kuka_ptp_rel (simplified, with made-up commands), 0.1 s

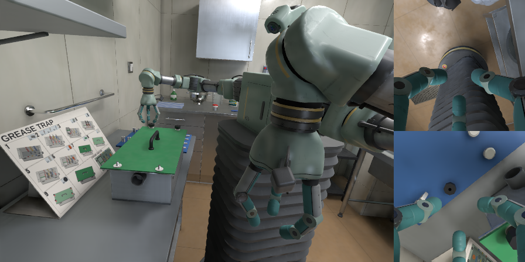R joints 80 70 -73 87 -135 121 63, 466 -500 174, -1 0 -100, -3 100 0, 49, tips 0 -33 146, 28 16 146, -28 16 146. L joints 105 87 -79 131 -125 139 -16, 287 408 276, 0 0 -100, 99 -17 0, 34, tips 0 25 147, 21 -13 146, -22 -13 147. Torso joints 432. Base. Camera 469 618 492, -24 -92 -32, -97 23 7

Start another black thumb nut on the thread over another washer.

R: PTP_REL {A1 -0.64, A2 -0.12, A3 -0.88, A4 -1.18, A5 1.14, A6 -2.55, A7 -8.64}
R: GRIP(49.2)
L: GRIP(34.2)
